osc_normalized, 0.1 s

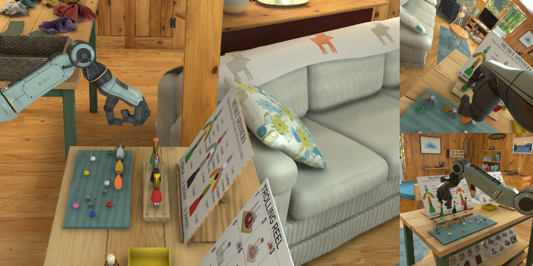R 743 7 1025, 1 -1 -100, 93 -36 1, 12, tips 22 34 128, 23 79 131, 8 52 89, -13 49 79. Camera 199 -1578 1865, 39 80 -45, 91 -42 5

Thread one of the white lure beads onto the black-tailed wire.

[-0.080, 0.060, -0.088, 0.000, 0.000, 0.000, 0.78, 0.000, 0.000, 0.000, 0.000, 0.000, 0.000, 0.000, 0.000, 0.000, 0.000, 0.000, 0.000]
